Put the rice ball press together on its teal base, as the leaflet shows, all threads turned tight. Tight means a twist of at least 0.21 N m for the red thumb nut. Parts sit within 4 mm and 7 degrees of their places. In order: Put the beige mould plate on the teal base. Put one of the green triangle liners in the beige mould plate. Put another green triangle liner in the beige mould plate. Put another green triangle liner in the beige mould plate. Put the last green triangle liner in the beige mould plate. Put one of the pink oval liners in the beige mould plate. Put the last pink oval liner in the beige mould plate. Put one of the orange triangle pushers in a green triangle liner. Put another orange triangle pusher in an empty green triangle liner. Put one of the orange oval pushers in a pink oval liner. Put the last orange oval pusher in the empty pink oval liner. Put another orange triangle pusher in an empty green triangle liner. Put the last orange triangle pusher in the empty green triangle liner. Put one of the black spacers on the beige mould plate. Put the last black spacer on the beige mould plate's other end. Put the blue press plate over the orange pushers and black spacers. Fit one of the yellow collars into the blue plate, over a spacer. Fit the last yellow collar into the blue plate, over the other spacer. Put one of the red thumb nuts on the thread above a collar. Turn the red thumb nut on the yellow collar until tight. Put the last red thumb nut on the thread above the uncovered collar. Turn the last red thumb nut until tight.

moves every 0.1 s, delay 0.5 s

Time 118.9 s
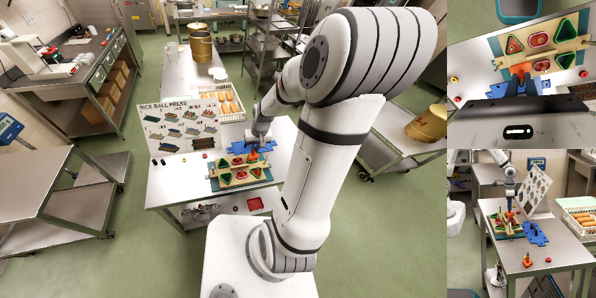C551 R532647367500600500400500496015e537519304

R472519501
R485512501
R494505500500500501500
hold
hold
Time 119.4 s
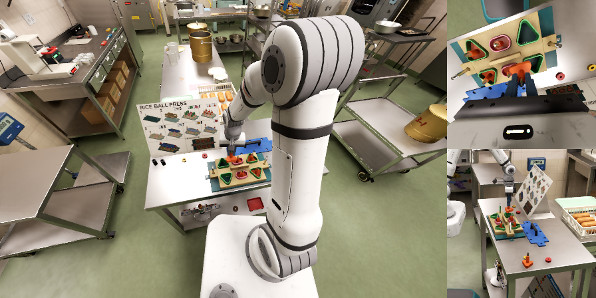C551 R506654366500600500400500500015e525524312

hold
R501504501500499500500
R501508501500497500500
R501513501
R500515500
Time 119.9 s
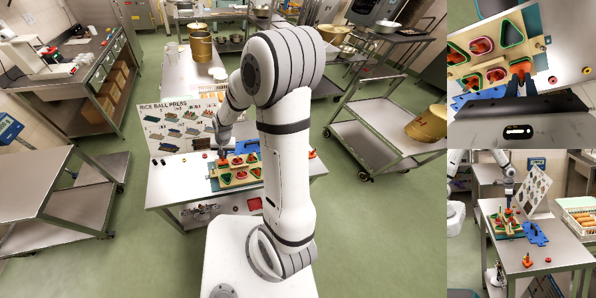C551 R500658366500600500400500501015e522526314

R500518499
R500520500
R500518500
R500514500
hold
